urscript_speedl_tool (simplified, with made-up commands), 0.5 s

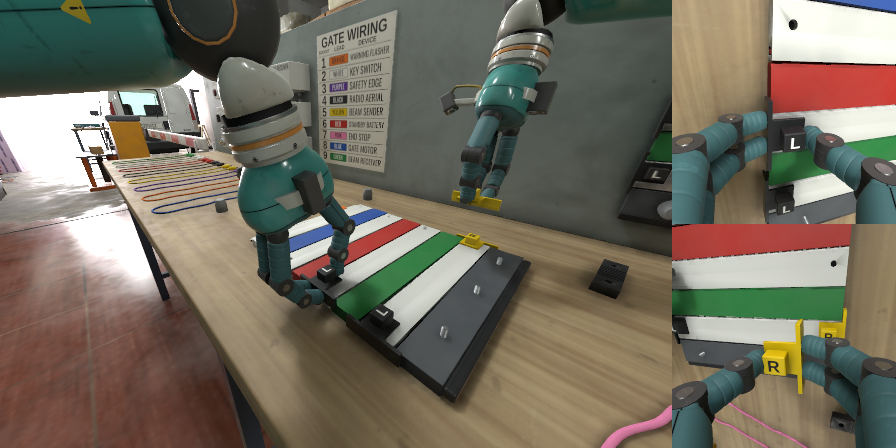R 186 92 314, -20 96 -18, 69 27 67, 24, tips 0 -21 146, 12 20 146, -12 21 146. L -16 167 228, 24 96 17, 71 -29 65, 24, tips 0 22 146, 12 -20 146, -12 -20 146. Base. Head 0 24. Camera 1057, 0 41 91, 100 0 0

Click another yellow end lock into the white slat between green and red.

right: speedl(in_tool([0.000, 0.000, 0.000, 0.00, 0.00, 0.00]), a=5)
right: rq_move(236)
right: set_thumb([0.000, 0.000, 0.000])
right: set_index([0.000, 0.000, 0.000])
right: set_middle([0.000, 0.000, 0.000])
left: speedl(in_tool([0.000, -0.001, 0.006, 0.00, 0.00, 0.00]), a=5)
left: rq_move(236)
left: set_thumb([0.000, 0.021, 0.007])
left: set_index([0.000, -0.016, 0.006])
left: set_middle([0.000, -0.018, 0.006])
set_base([0.000, 0.000, 0.000])
set_head([0.00, 0.00])
